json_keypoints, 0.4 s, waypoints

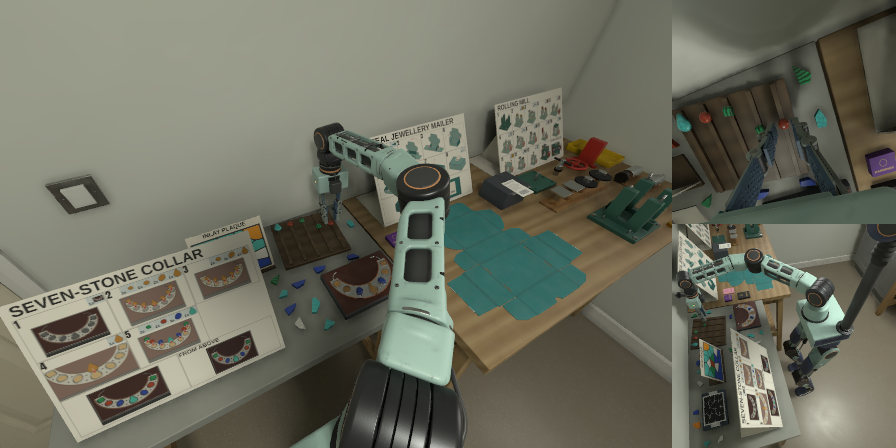R 639 -239 913, 0 0 -100, -11 -99 0, 26. Base. Head -29 43. Camera -7 95 1557, 64 -35 -68, -48 -88 0
{"arm": {"points": [638.9, -238.9, 1033.4, 641.8, -215.5, 913.5, 636.6, -261.6, 913.3]}, "base": [0.0, 0.0, 0.000], "head": [-0.501, 0.752]}

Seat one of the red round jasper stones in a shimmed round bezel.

{"arm": {"points": [639.2, -238.2, 1016.4, 642.1, -214.9, 896.5, 637.0, -260.9, 896.4]}, "base": [-0.1, 0.0, 0.000]}
